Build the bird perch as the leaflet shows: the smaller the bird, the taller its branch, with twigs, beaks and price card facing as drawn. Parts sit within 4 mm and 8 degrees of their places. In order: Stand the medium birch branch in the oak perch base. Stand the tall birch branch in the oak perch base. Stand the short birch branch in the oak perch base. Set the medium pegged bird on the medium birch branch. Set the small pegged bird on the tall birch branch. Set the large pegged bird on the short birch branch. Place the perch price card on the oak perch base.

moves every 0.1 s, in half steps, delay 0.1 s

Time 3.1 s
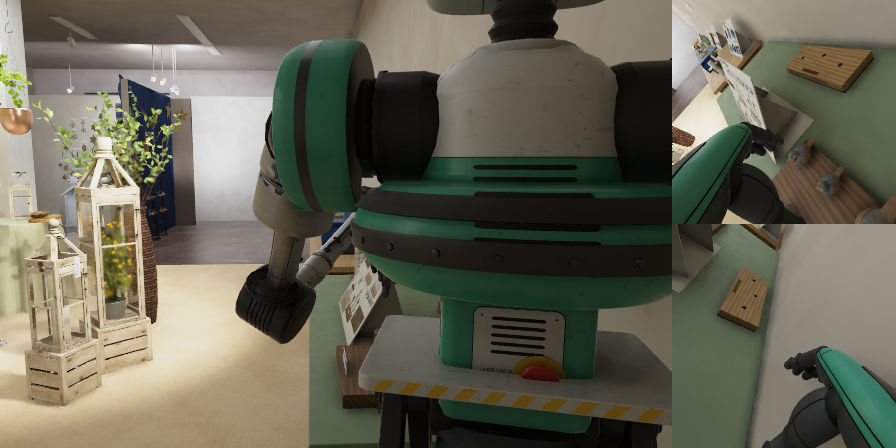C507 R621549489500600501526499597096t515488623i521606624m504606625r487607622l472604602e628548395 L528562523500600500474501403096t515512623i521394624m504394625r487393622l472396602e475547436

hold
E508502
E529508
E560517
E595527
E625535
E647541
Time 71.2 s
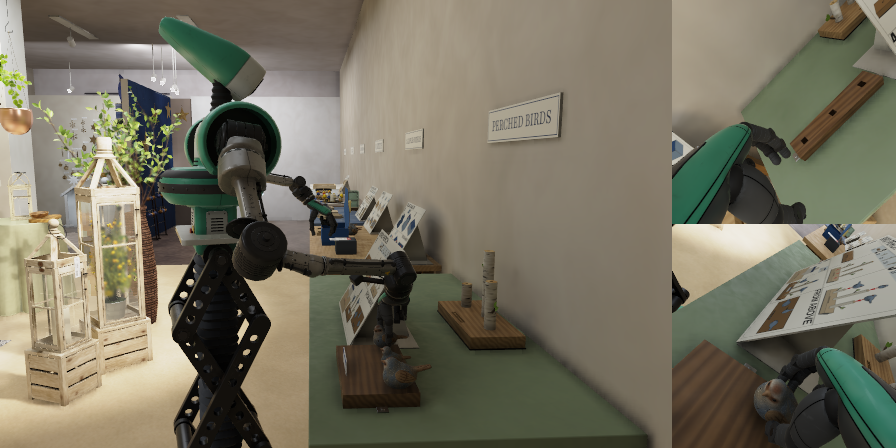C507 R530601555500600500496500600039t514520624i524575625m506573624r491540561l479540555e459538499 L487569753500600500401500516054t515488624i524419625m506419625r490460566l478461559e392502720

R500436500t504530491i498484496m500489496r500501497l500500498
R502450501t503528493m499489497l500500498
R500472500t503527493i498485497m499490497
Rr499501499l500501499
Rt503526493i498486497m500491497l500501499
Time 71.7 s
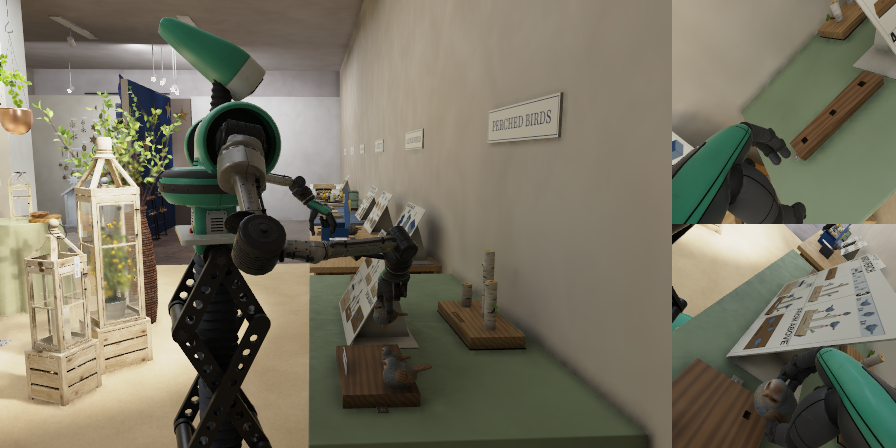C507 R531588555500600500496500600040t515519624i524575625m506573624r491541557l479540552e460535496 L486568753500600500401500516054t515488624i524419625m506419625r490460566l478461559e392502720

Rr499501499
hold
hold
R502474501500510500500t502528493i499484497m500490497r500502499
R504448501500520500500
R508420503500530500500
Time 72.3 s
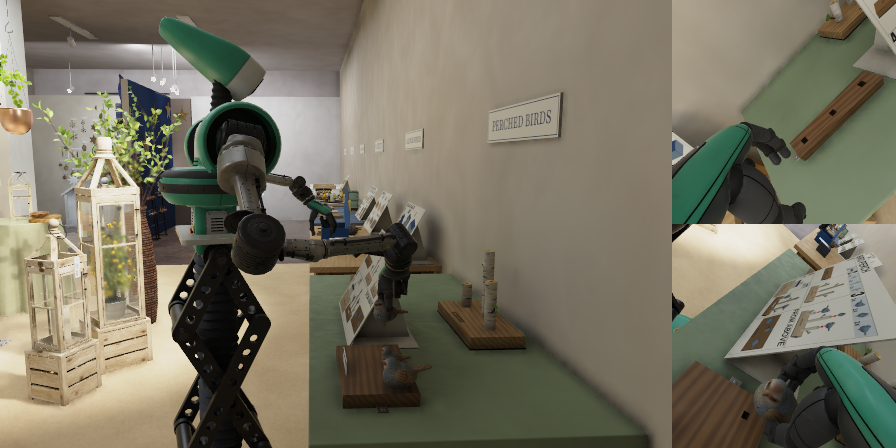C507 R531584555500600500503500600040t515520624i524575625m506573624r490543556l478541551e459534495 L487569753500600500401500516054t515488624i524419625m506419625r490460566l478461559e392502720

R511408506500538500500
R520396509500542500500t503527493i498485497
R532394512500544500500
R547396517500546500500t503526494m500491498e537492505
R560406522500548500500
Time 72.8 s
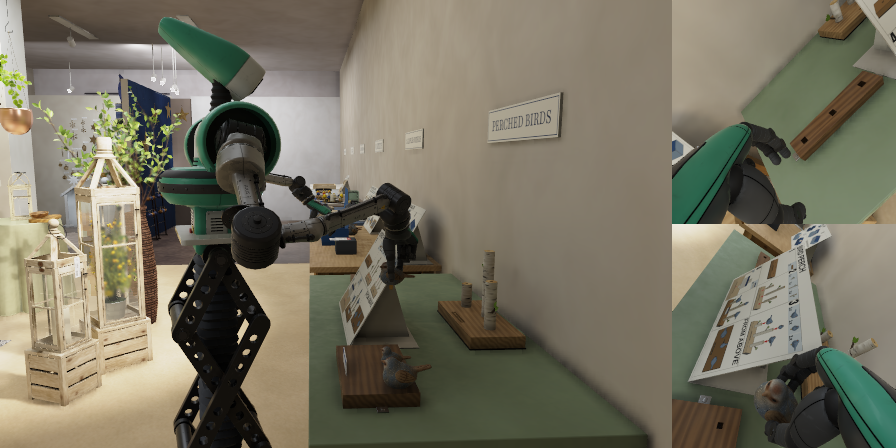C507 R537559557500600500538500593040t515520624i524575626m506573625r490543556l478541551e461531492 L486568753500600500401500516054t515488624i524419625m506419625r490460566l478461559e392502720

R573420529500546500500
R586434533501546498500t503525493i498486497
R596452535501546498500t503524493
R603466538501548498500t503524494
R606484541501548498500t502525493i498485497
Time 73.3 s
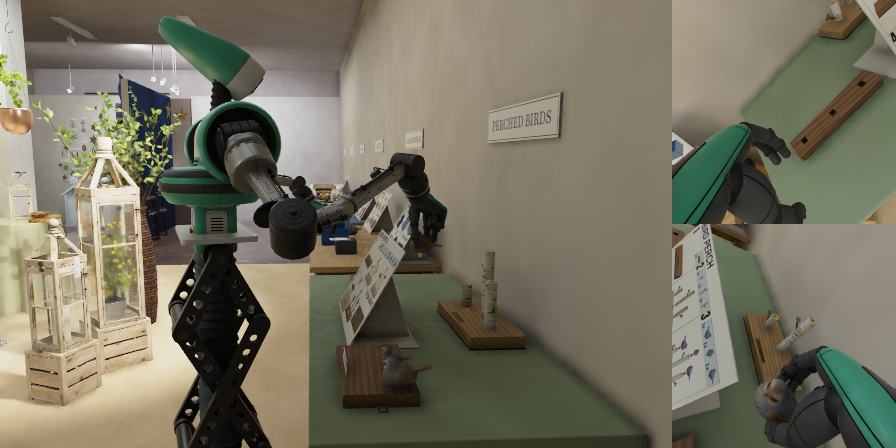C507 R559544565500600500571500570040t515520624i524575626m506573625r490543556l478541551e481527500 L487568753500600500401500516054t515488624i524419625m506419625r490460566l478461559e392502720

R608496542501546498500t502527493i498484497m500490497
R606510541501546498500
R606518541501546498500
R604526542499548497500
R602530541499546497500
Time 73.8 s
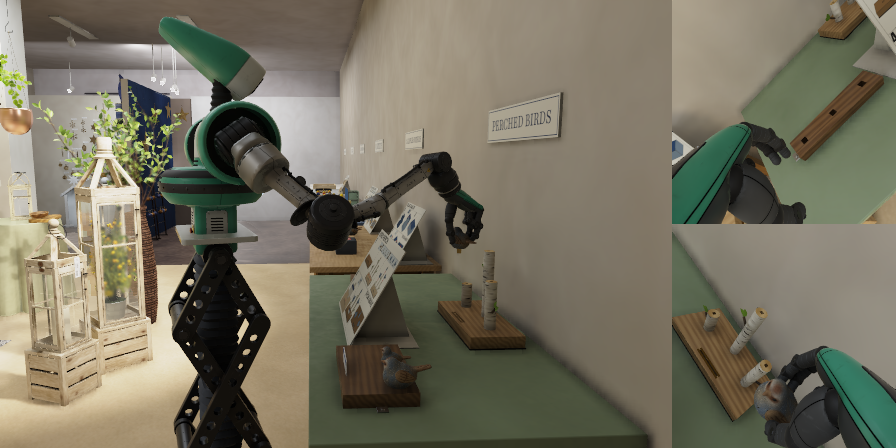C507 R586545576499600501593500537040t515520624i524575626m506573625r490543556l478541551e498527521 L487568753500600500401500516054t515488624i524419625m506419625r490460566l478461559e392502720

R594534539499542497500
R582534532499538497500
R563530525499530497500
R544524518499522497500
R524516511499512497500
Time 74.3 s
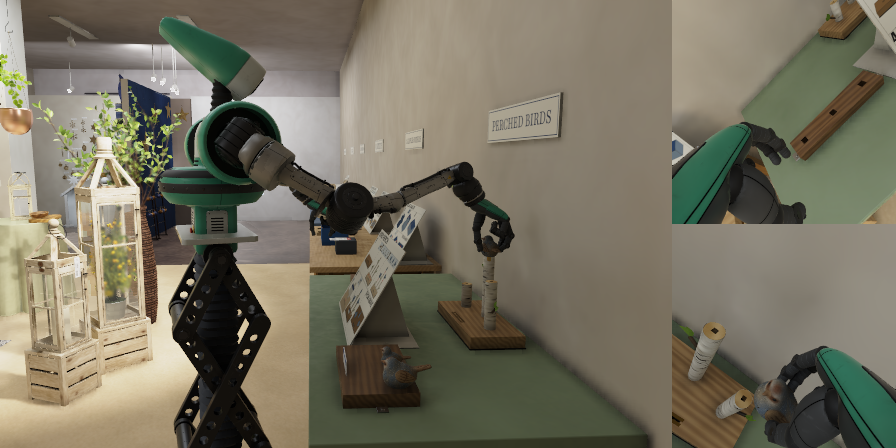C507 R605552583500600501600500507040t515520624i524575626m506573625r490543556l478541551e507521540 L487569753500600500401500516054t515488624i524419625m506419625r490460566l478461559e392502720

hold
hold
hold
hold
hold
hold
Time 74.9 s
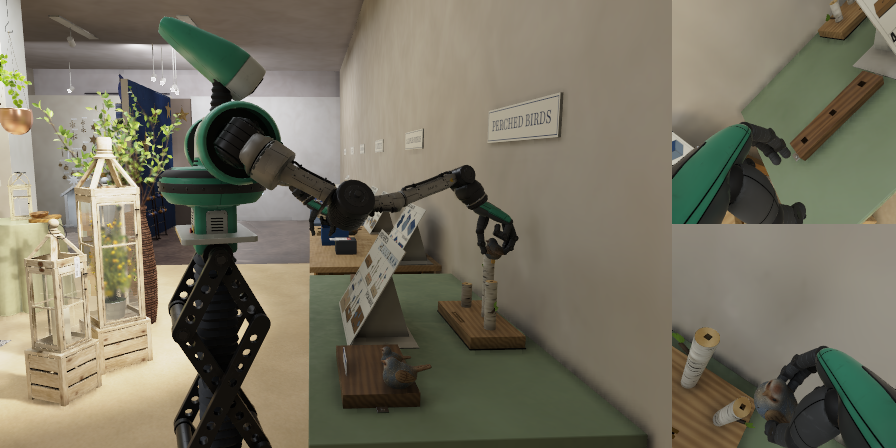C507 R606553584501600500600499506040t515520624i524575626m506573625r490543556l478541551e507521542 L487569753500600500401500516054t515488624i524419625m506419625r490460566l478461559e392502720

hold
R499500502
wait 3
R501514509501500498500
R500530517
R500544517501500498500
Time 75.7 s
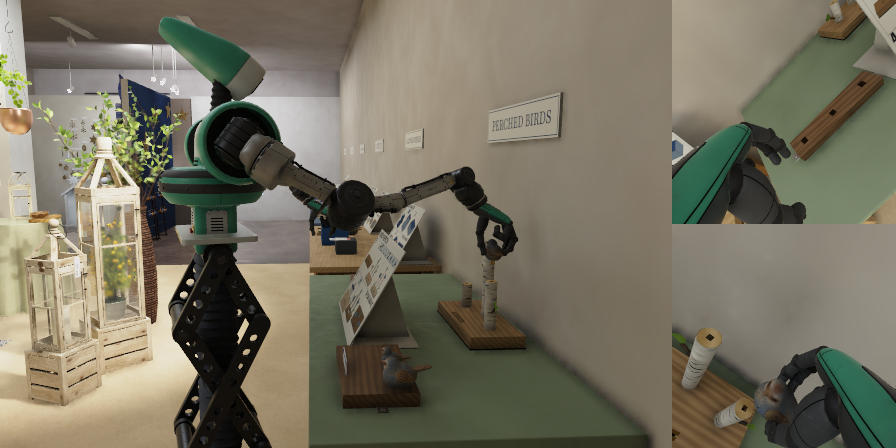C507 R606556586501600500600499506040t515520624i524575626m506573625r490543556l478541551e506521543 L487568753500600500401500516054t515488624i524419625m506419625r490460566l478461559e392502720

R501546509
R499542502
R499530502
R500516500
R500508500501500498500
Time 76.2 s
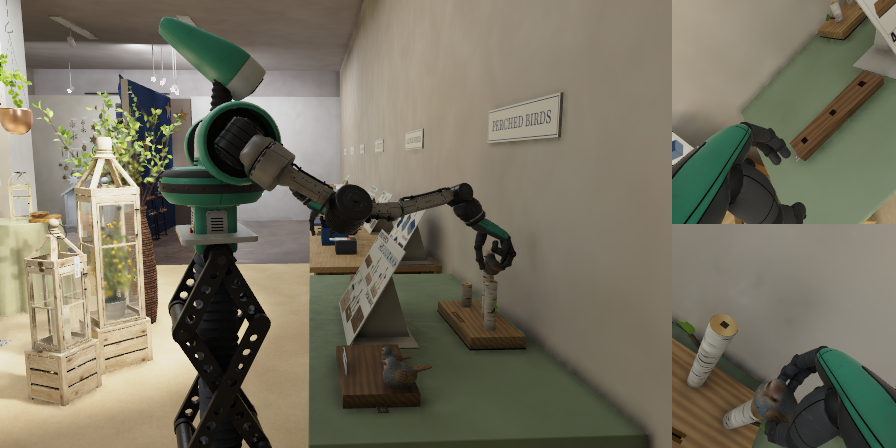C507 R606565587502600501600498506040t515520624i524575626m506573625r490543556l478541551e505523545 L487569753500600500401500516054t515488624i524419625m506419625r490460566l478461559e392502720

R501506498
R501508496
R501510498
R500508500
R500504500
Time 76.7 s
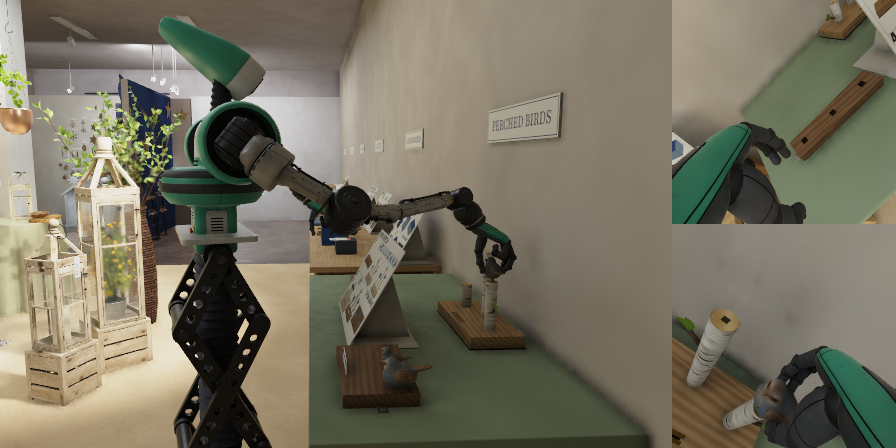C507 R606568587502600501600498506040t515520624i524575626m506573625r490543556l478541551e505524545 L487569753500600500401500516054t515488624i524419625m506419625r490460566l478461559e392502720

hold
R498500499
hold
hold
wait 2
R500496500
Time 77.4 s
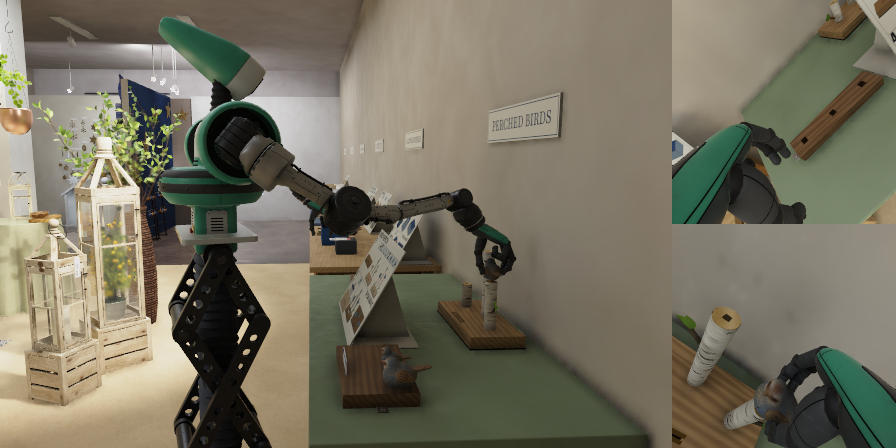C507 R606568587502600501600498506040t515520624i524575626m506573625r490543556l478541551e505524545 L487569753500600500401500516054t515488624i524419625m506419625r490460566l478461559e392502720

Rt501526493
hold
hold
R500508500
R498516499t502520496i499488498m500492498
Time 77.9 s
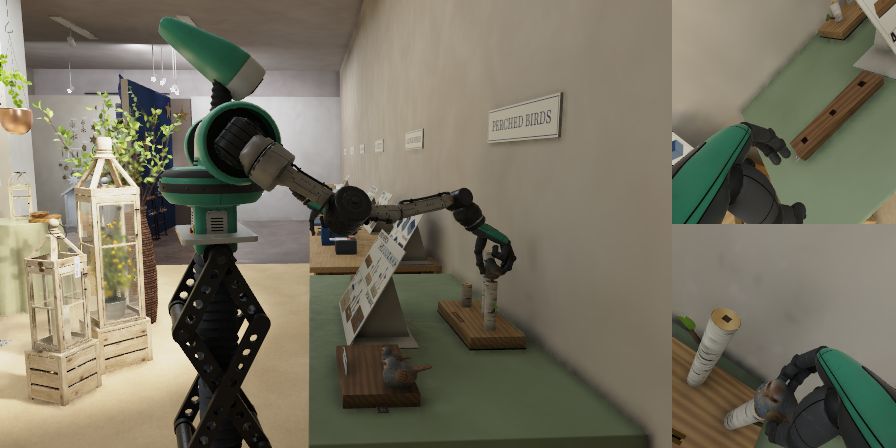C507 R606568587503600501600497506040t514520624i523575626m506574625r490543556l478541551e505524545 L487569753500600500401500516054t515488624i524419625m506419625r490460566l478461559e392502720

R498514499t501507499i500496499m500497499
Rt500499500i500501500m500501500
Rt500499500i500502500
Rt500499500i500502500m500502500
Rt500498500i500502500m500502500
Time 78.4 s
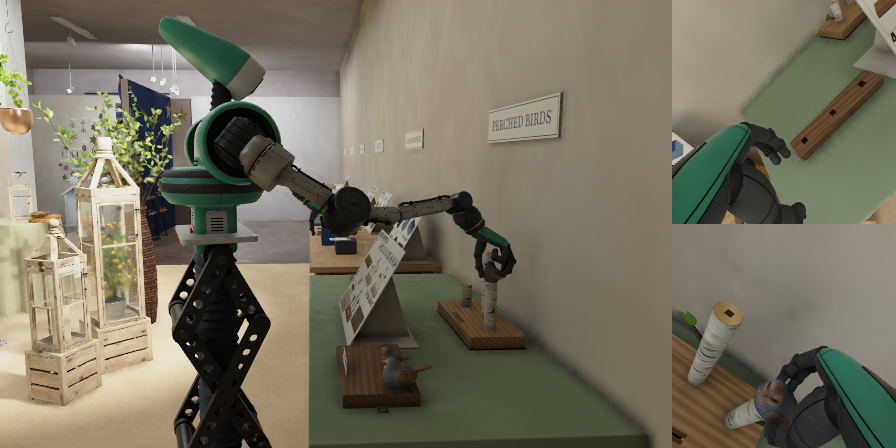C507 R606570587502600501600498506044t514517625i524578626m506575625r490543556l478541551e505525545 L487569753500600500401500516054t515488624i524419625m506419625r490460566l478461559e392502720

Rt500494500i500505500m500506500r500499501l500499501
Rt501492500i500506500m500507500r500499502l501498503
Rt501495500i500504500r500498506l500498505
Rr500499504l500499503
Rr500499507l500500502
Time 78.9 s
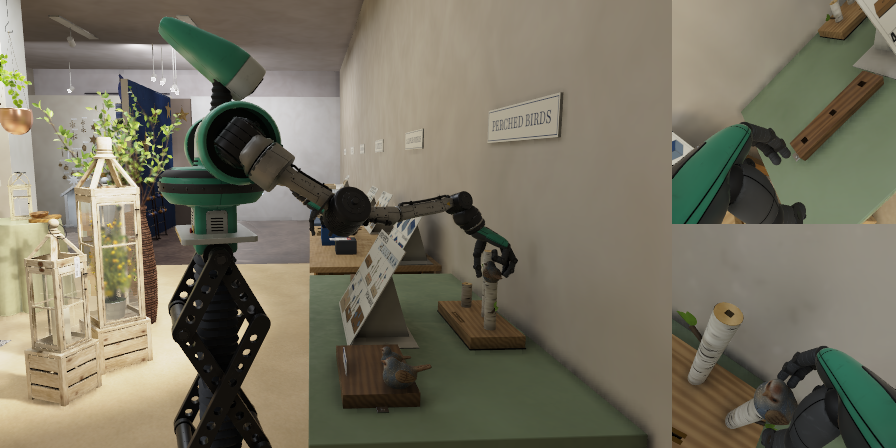C507 R606570587502600501600498506057t515511625i524583626m506583625r490541560l478539555e505525545 L487569753500600500401500516054t515488624i524419625m506419625r490460566l478461559e392502720

Rr500499505l501500502
R500498500
hold
Rr500500501l500500502
R500498500
R500494500l500500502
R500478500
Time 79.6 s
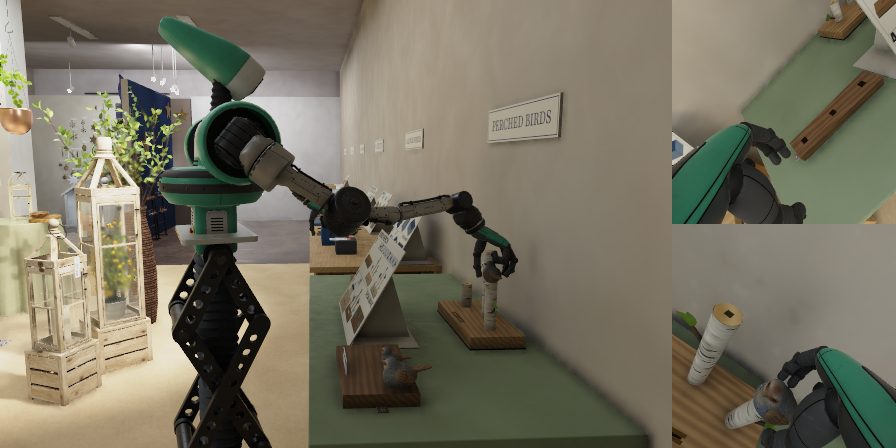C507 R606570587502600501600498506058t515511625i524583626m506583625r490540566l479539559e505524545 L487569753500600500401500516054t515488624i524419625m506419625r490460566l478461559e392502720

R500458500
R498442499
R493438495
R469442485
R443450471499500502500
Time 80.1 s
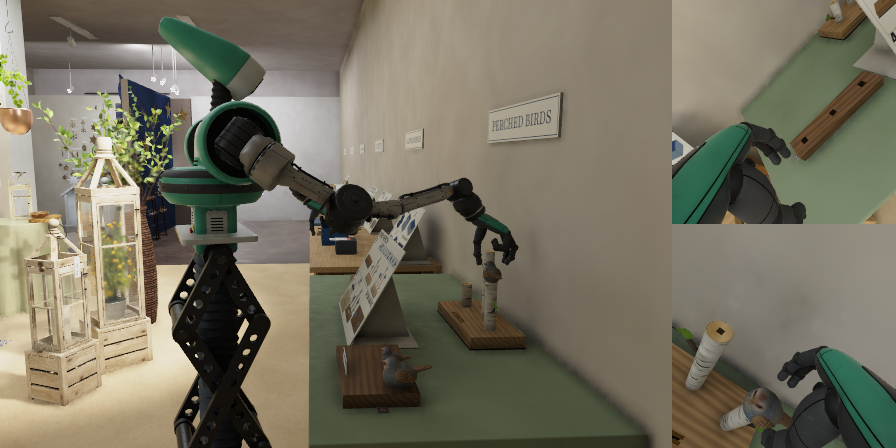C507 R605558586503600501600497506057t515511625i524583626m506583625r490540566l479539559e505524541 L487569753500600500401500516054t515488624i524419625m506419625r490460566l478461559e392502720

R417466459
R405480452
R397492450499500504500
R398498448
R399502450
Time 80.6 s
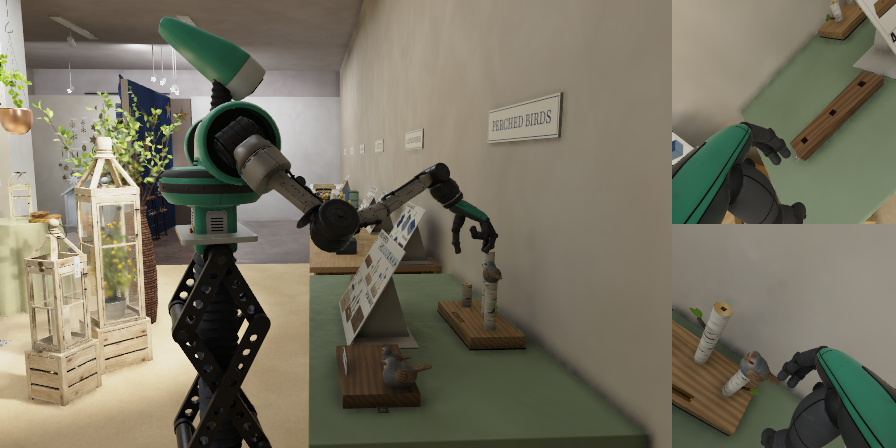C507 R584551575502600500600498505057t515511625i524583626m506583625r490540566l479539559e493533522 L486568753500600500401500516054t515488624i524419625m506419625r490460566l478461559e392502720

R401506451e437510417
R406508455
R417508459499500504500
R435506468
R453506477
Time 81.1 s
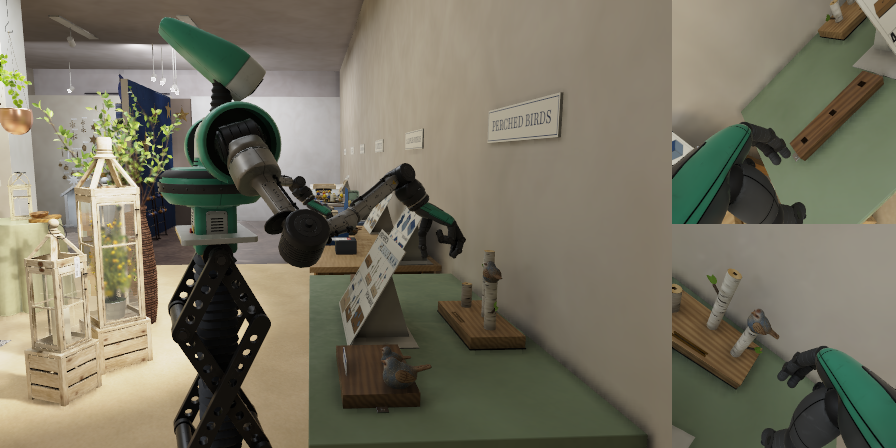C507 R561553564502600500600498505057t515511625i524583626m506583625r490540566l479539559e478534504 L486568753500600500401500516054t515488624i524419625m506419625r490460566l478461559e392502720

R474504489501498504500
R491502495
R498500499499500502500
R500500500
hold
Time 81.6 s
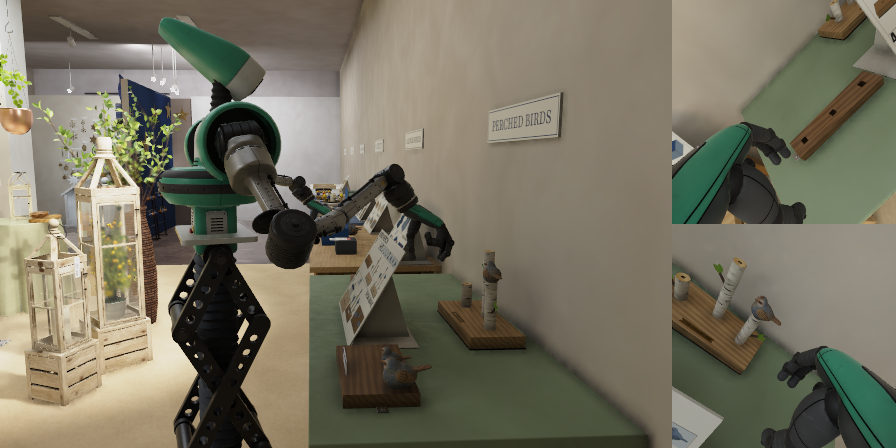C507 R556554562500600500600500505057t515511625i524583626m506583625r490540566l479539559e475534502 L487569753500600500401500516054t515488624i524419625m506419625r490460566l478461559e392502720

hold
hold
hold
L497500501
hold
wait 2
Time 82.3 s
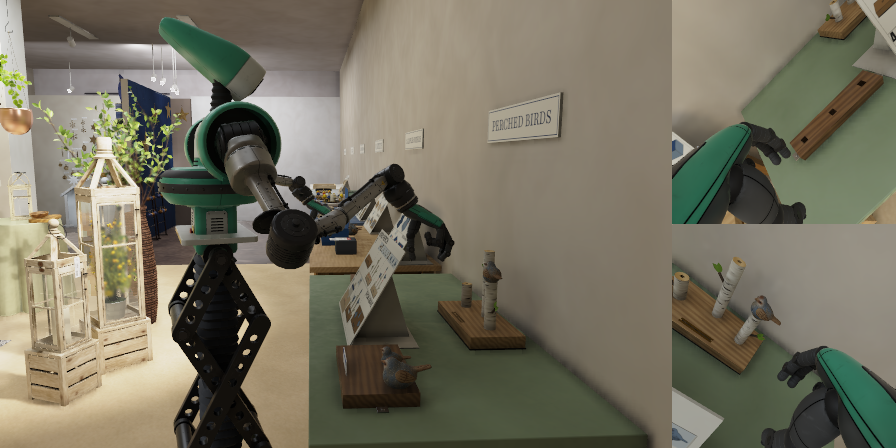C507 R556553562500600500600500505057t515511625i524583626m506583625r490540566l479539559e475534502 L486569754500600500401500516054t515488624i524419625m506419625r490460566l478461559e391501720

B500500499
B500500494
B499501485
B499502476
B499502468
B499502461
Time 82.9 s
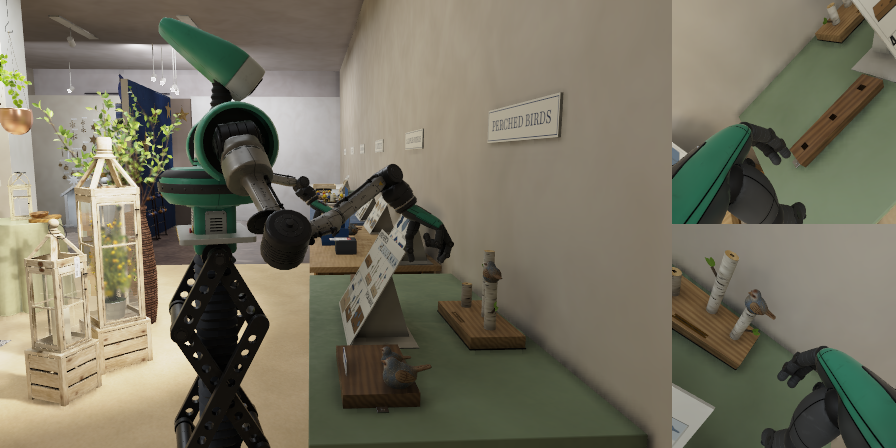C507 R554554556500600500600500501057t515511625i524583626m506583625r490540566l479539559e469534500 L493569751500600500402500520054t515488624i524419625m506419625r490460566l478461559e398501722

B498502453
R501500498 B497503446
B497503439
B497504433
B498504427
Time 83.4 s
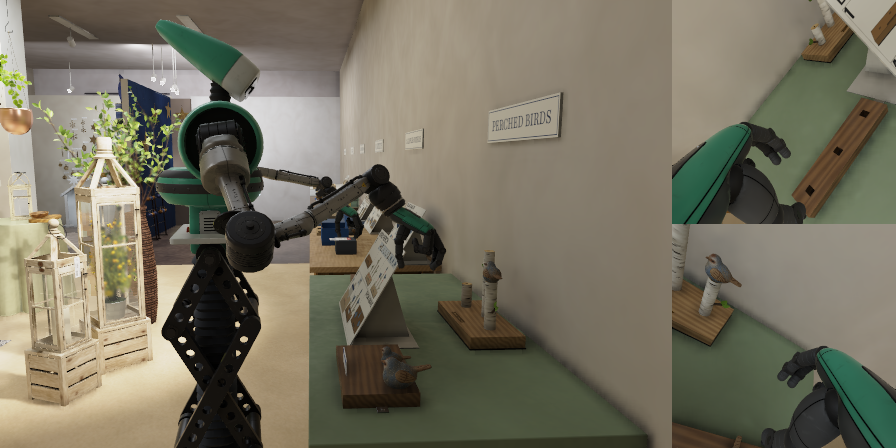C507 R543553533500600500598500483057t515511625i524583626m506583625r490540566l479539559e448534493 L518569736500600500407500538054t515488624i524419625m506419625r490460566l478461559e421502725

B497505422
B497505418
B496505415
B497505413
B497505411
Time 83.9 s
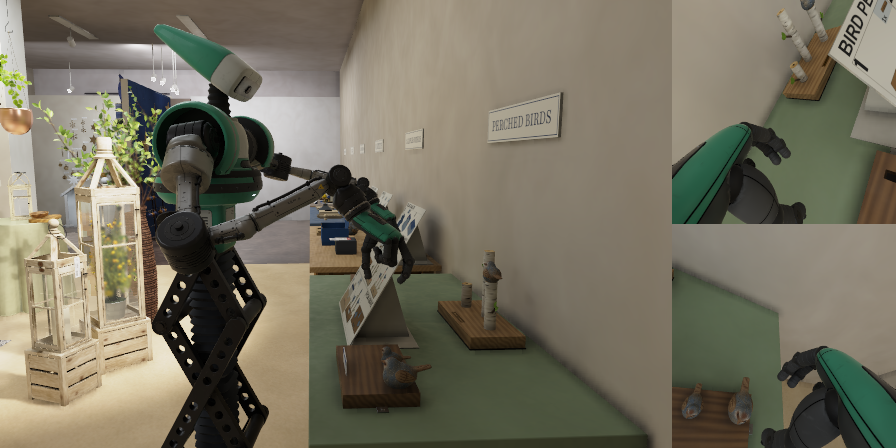C507 R518554504500600500590500456057t515511625i524583626m506583625r490540566l479539559e415534492 L551569705500600500421500562054t515488624i524419625m506419625r490460566l478461559e455502722

B497505410
B496505409
B496505410
B497505412
B497505414
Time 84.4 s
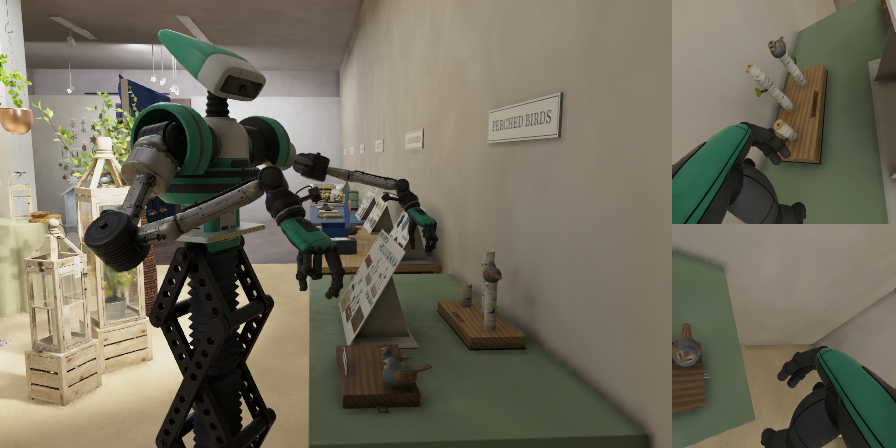C507 R482554480500600500572500430057t515511625i524583626m506583625r490540566l479539559e380534501 L576569662500600500445500583054t515488624i524419625m506419625r490460566l478461559e490502707

B497505417
B497505421
B497504425
B497504430
B497503436
